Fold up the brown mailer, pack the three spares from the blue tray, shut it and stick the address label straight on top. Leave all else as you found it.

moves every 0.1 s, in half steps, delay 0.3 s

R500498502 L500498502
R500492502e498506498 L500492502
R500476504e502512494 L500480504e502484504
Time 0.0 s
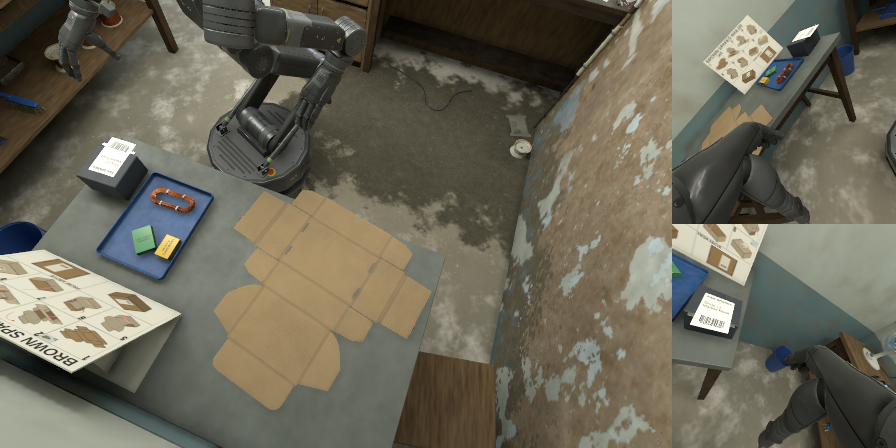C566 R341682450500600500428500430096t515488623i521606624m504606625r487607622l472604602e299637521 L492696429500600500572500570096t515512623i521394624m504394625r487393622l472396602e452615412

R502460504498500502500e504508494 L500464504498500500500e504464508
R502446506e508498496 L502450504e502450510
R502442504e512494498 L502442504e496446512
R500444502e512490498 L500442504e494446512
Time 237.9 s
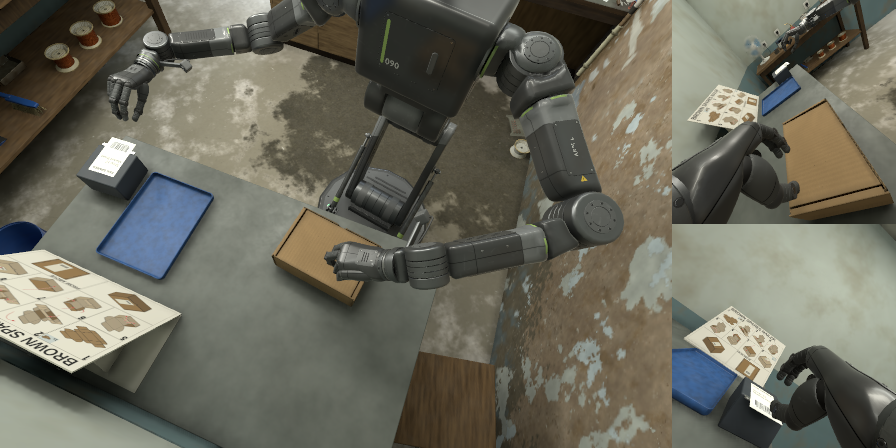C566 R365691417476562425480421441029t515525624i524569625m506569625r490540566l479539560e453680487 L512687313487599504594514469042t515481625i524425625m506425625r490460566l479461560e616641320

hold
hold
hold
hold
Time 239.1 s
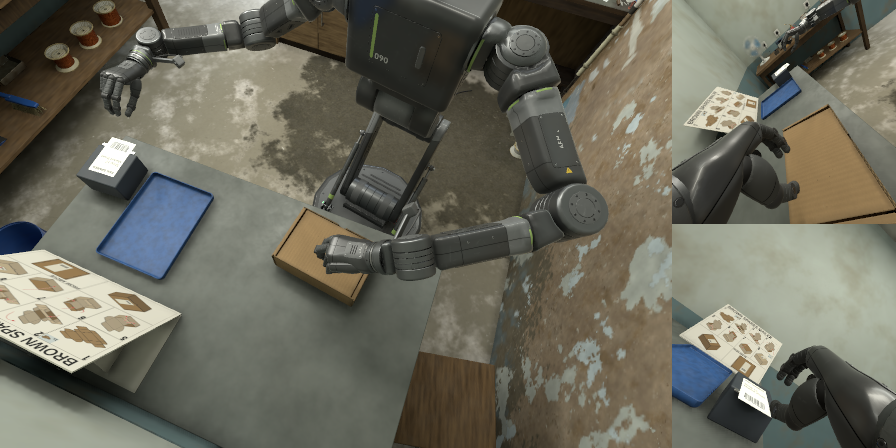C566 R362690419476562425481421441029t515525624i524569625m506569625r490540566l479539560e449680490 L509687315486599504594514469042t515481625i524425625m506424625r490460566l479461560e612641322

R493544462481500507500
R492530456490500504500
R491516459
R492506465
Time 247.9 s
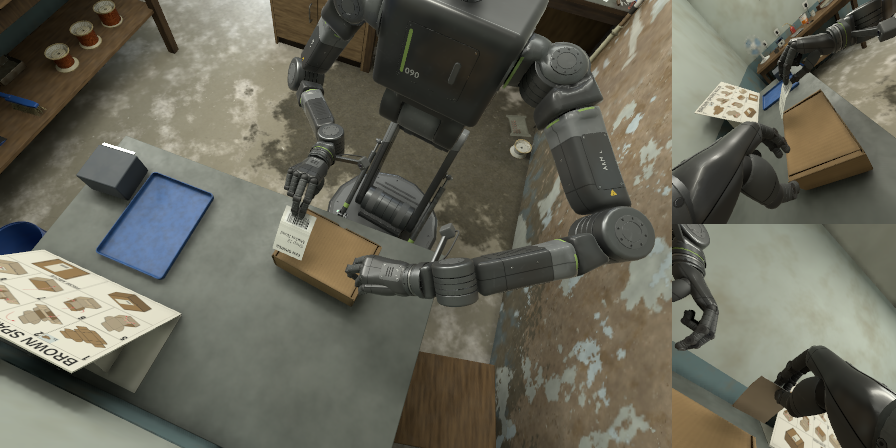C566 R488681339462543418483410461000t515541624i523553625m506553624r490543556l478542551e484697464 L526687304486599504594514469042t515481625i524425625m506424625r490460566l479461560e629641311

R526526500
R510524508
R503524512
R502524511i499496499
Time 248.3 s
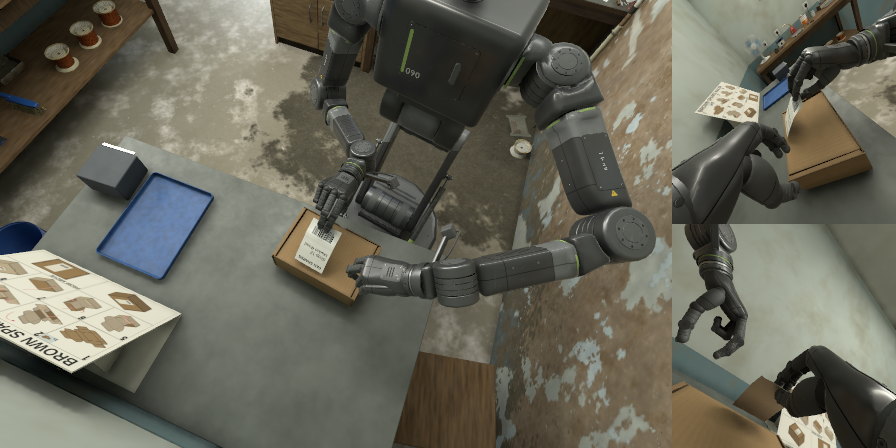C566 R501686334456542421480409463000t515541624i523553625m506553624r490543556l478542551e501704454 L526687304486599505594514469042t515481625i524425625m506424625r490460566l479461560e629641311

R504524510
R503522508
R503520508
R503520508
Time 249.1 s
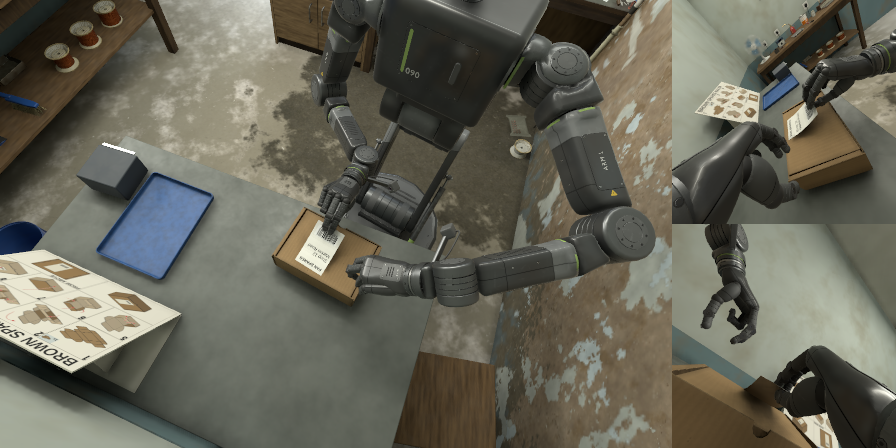C566 R503695337456542421480409463000t515541624i523553625m506553624r490543556l478542551e502704458 L526687304486599505594514469042t515481625i524425625m506424625r490460566l479461560e629641311

hold
hold
hold
hold
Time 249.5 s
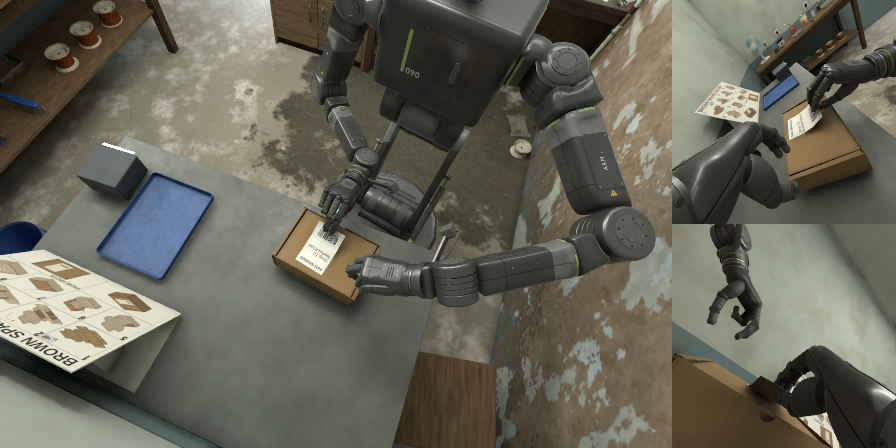C566 R504699338456542421480409463000t515541624i523553625m506553624r490543556l478542551e502704459 L526687304486599504594514469042t515481625i524425625m506424625r490460566l479461560e629641311

hold
R499500503
R498500504
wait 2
R493498504500496500500
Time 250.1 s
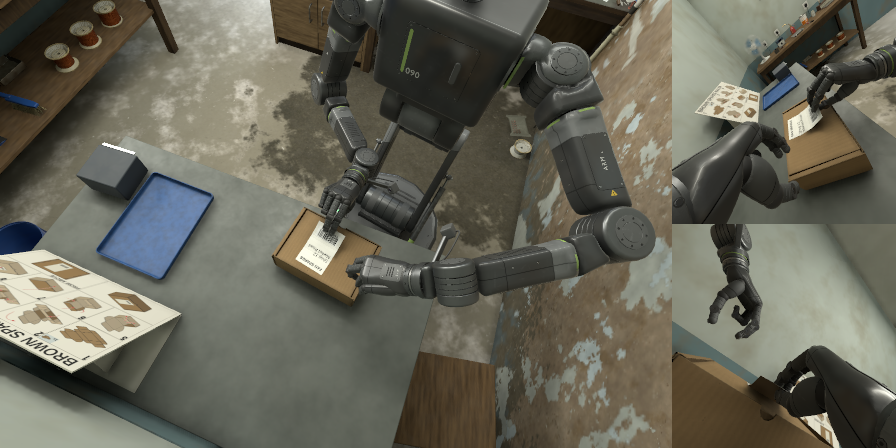C566 R504699338456542421480409463000t515541624i523553625m506553624r490543556l478542551e502704459 L526687304486599504594514469042t515481625i524425625m506424625r490460566l479461560e629641311

R490498506500492500500
hold
R497498502499496498500i500495498m500496499
hold
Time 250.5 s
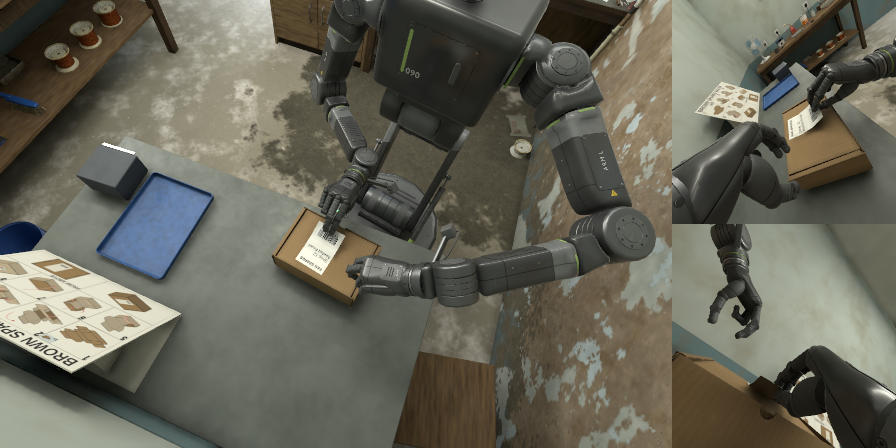C566 R504699338457543420480410462000t515541624i523553625m506553624r490543556l478542551e501703460 L526687304486599505594514469042t515481625i524425625m506424625r490460566l479461560e629641311

hold
hold
L478502509497502495500
L453508520495506489500
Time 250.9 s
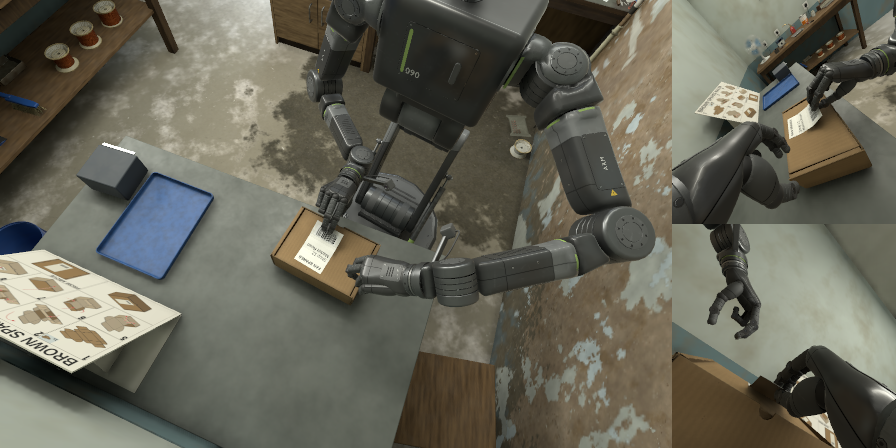C566 R503699339460542419481409462000t515541624i524553625m507553624r490543556l478542551e498703461 L526687304486599504594514469042t515481625i524425625m506424625r490460566l479461560e629641311

L431512529494510483500
L421516532491510478500
L413518538490512476500
L413520538490512476500e374484510
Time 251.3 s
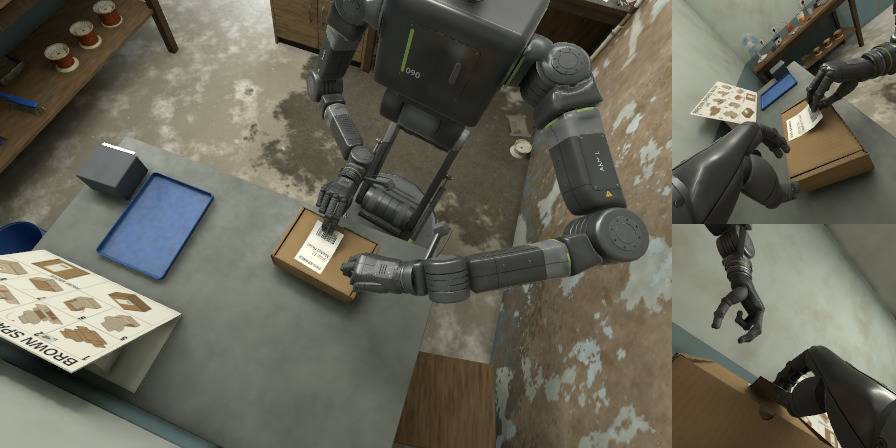C566 R503699339460542419481409462000t515541624i524552625m507552624r490543556l478542551e498703461 L522688306490599503594511467042t515481625i524425625m506424625r490460566l479461560e623640310

L427530531491510482500e396488515
L448538523493508488500
Rt501509497m499496498 L472542512496504493500
L489538505
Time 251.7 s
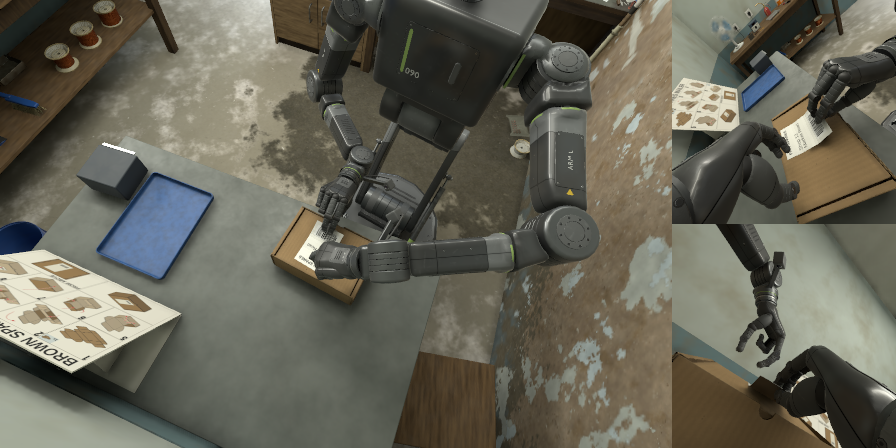C566 R503699339460542419481409462000t515541624i524552625m507552624r490543556l478542551e499703461 L505692313507600497591493459042t515481625i524425625m506424625r490460566l479461560e599638311

L500524500
hold
hold
hold
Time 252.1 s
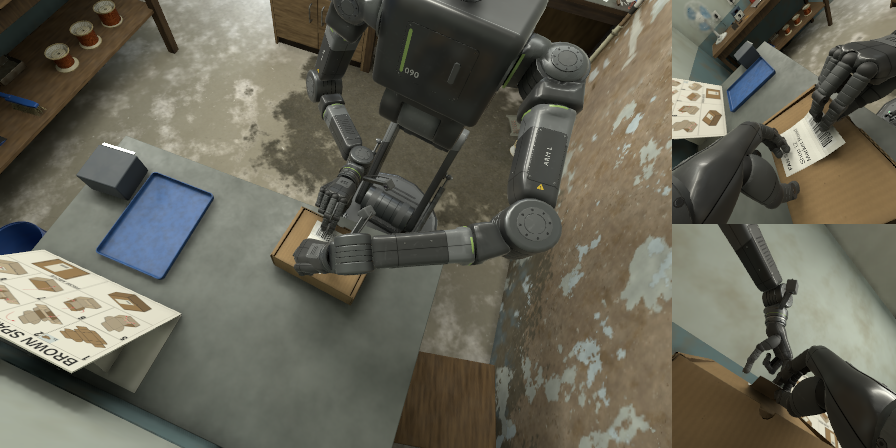C566 R503699339460543419481409462000t515541624i524552625m506552624r490543556l478542551e499703461 L498700316513599494589486456042t515481625i524425625m506425625r490460566l479461560e588640314

L503510498
Li500498501m500498501
L503512498
L504512500
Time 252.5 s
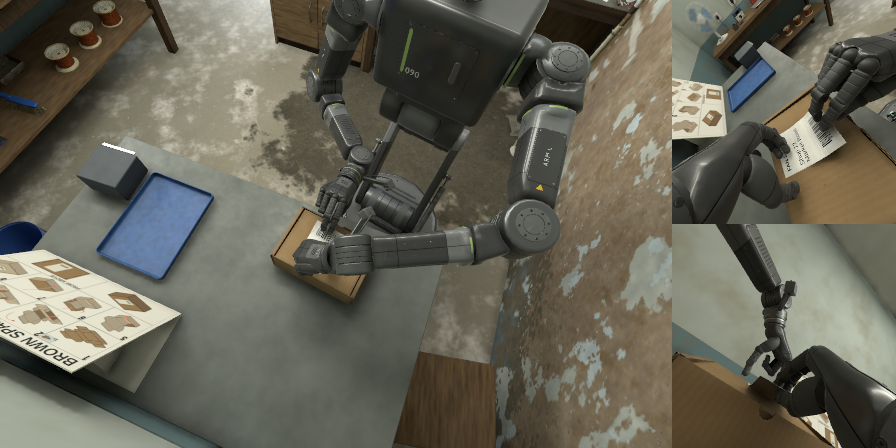C566 R503699339460542419481409462000t515541624i524552625m506552624r490543556l478542551e498703461 L498700316512599494589487456041t515481625i524426625m506426625r490460566l479461560e588640314

L509512506i500497501m500497501
L514512515
L518514524i501496501m500497501
L520514528
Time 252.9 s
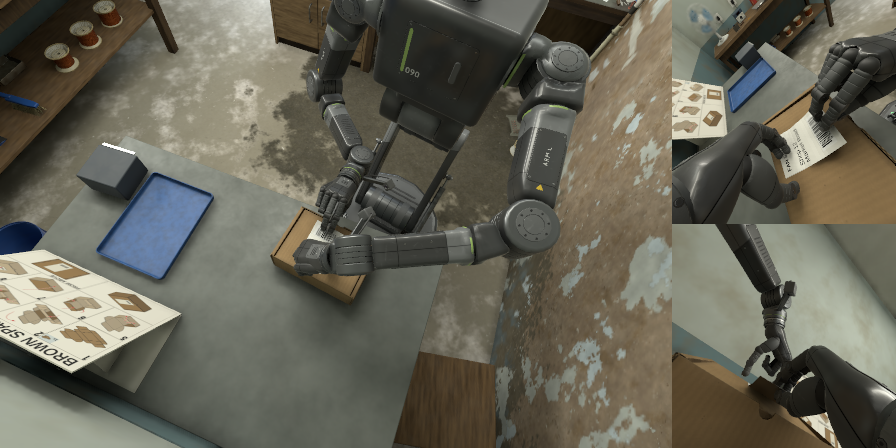C566 R503699339460542419481409462000t515541624i524552625m506552624r490543556l478542551e498703461 L498700316511599494589487456041t515482625i524426625m506426625r490460566l479461560e588641314

L519512526m501497501
L518514524502502499500i502496501m501497501
L515516517506502510500i502495501
L514518508512502519500
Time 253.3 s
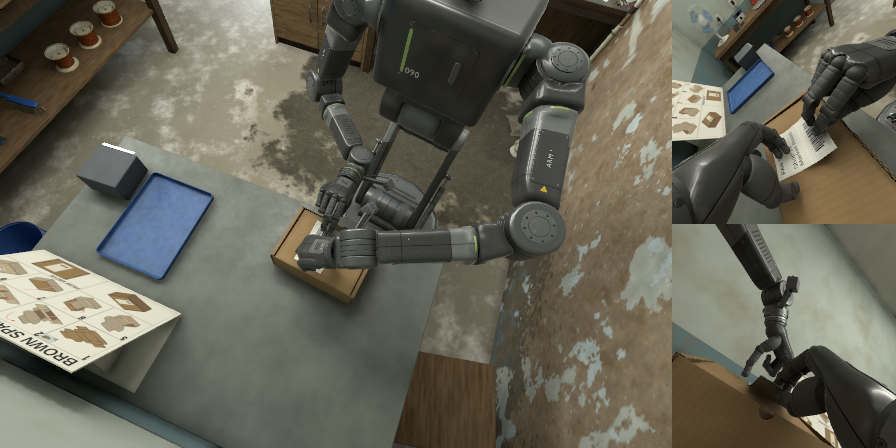C566 R503699339460542419481409462000t515541624i524553625m506552624r490543556l478542551e498703461 L500700319511599494589487457041t515482625i523426625m506425625r490460566l479461560e591641313

L511516503508502514500
L508514505
hold
Ri498494498 L505512504501500497500
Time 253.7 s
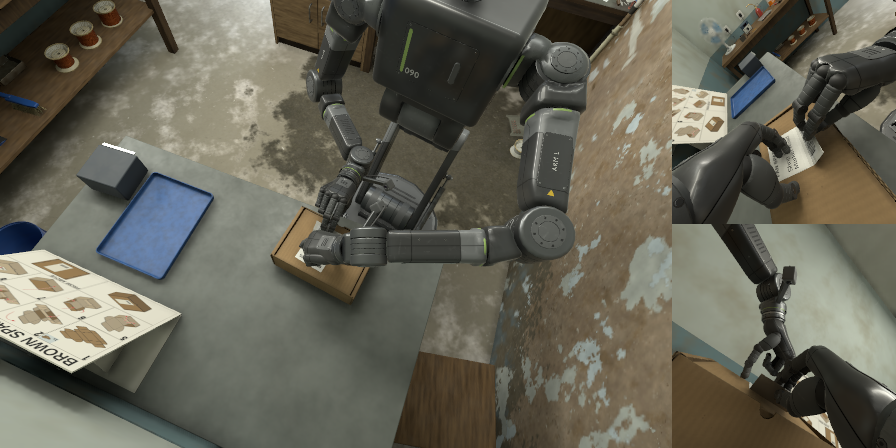C566 R502699339460543419481410462000t515541624i524553625m506552624r490543556l478542551e498703461 L501701322503600498590497456042t515482625i523426626m506424625r490460566l479461560e597644312

Lm500500501
Li502496500
L505516504
L505520504
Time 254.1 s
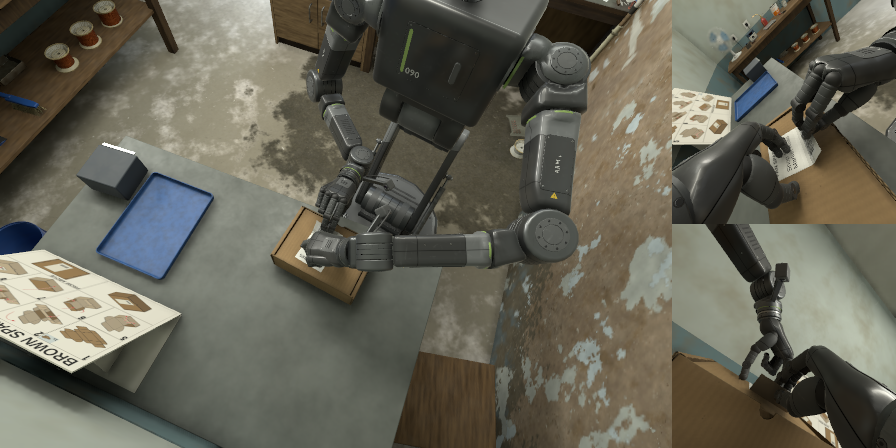C566 R503699339460543419481410462000t515541624i524553625m506552624r490543556l478542551e498703461 L501701322499600500590500456043t515482625i524425626m506423625r490460566l479461560e599645312

L505526504i500497500
L507530503
L507532503i500497500m501500501
Lt501499500
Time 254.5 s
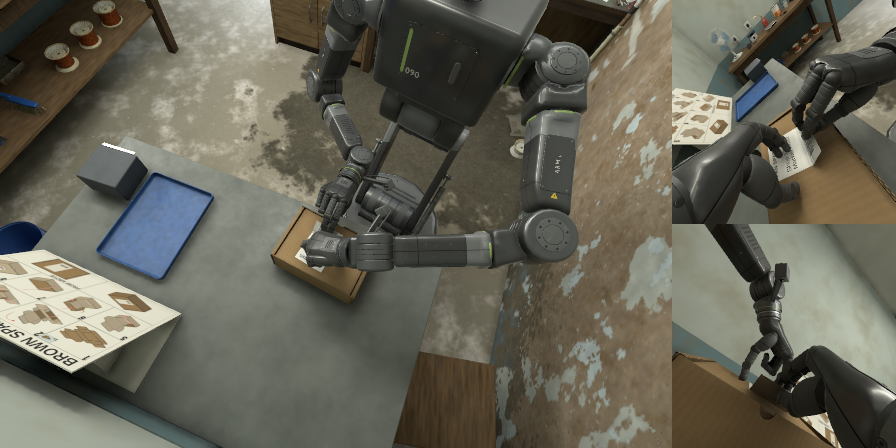C566 R503699339460543419481410462000t515540624i524552625m506552624r490543556l478542551e498703461 L501701322499600500590501456043t515482624i525424626m506424625r490460566l479461560e599646312

Li499497500
Lt501498500m501499501
hold
Rt501508498i499496499m500498499 L508532502i499498501
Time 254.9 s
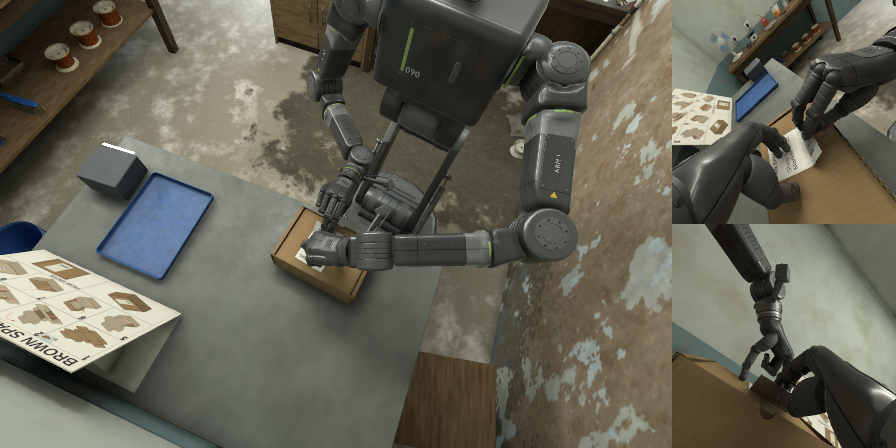C566 R503699339460542419481409462000t515540624i524552625m506552624r490543556l478542551e498703461 L501701322499600499590501456044t515483624i525424625m506425625r490460566l479461560e599646312

R500494500t500503499i500499499m500499499 L508534502t501497500
R500490500t500499500i500501500m500501500 L508536502
R501490506i500502500m500502500
R506492513t500500499i500503500m500503500 Li500499501
R509494518t500502499i500503500m500503500 Lt502496500
R510492520t500501498i500507500m500506500r500499501l500499501 Lm500498502
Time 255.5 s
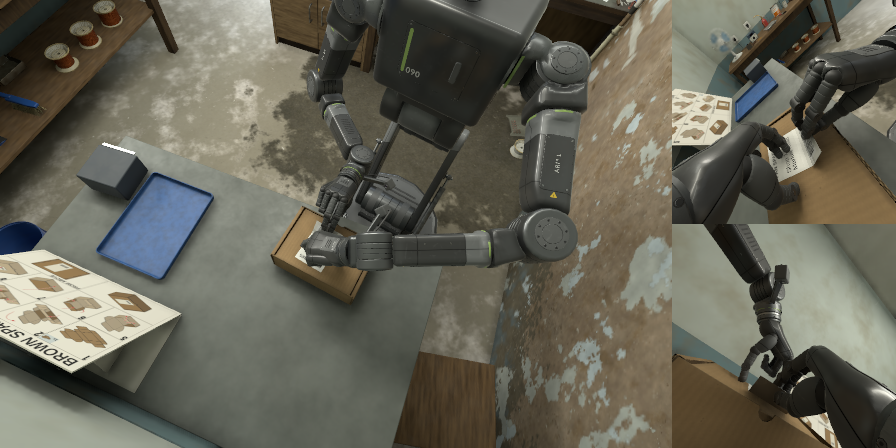C566 R503698339460542419481409462000t515537625i524552625m506552624r490543556l478542551e499703461 L501701322499600499590501456044t514483624i524424625m506425625r490460566l479461560e599646312

R511494521t500502498m500506501r500500503
R511494521t500503497i500505500r500499504l500499504 Li499499501
R512494523500500500500t500506497r500499503l501497505 Lm500497502
R511494526t500507497r500497504l501499506
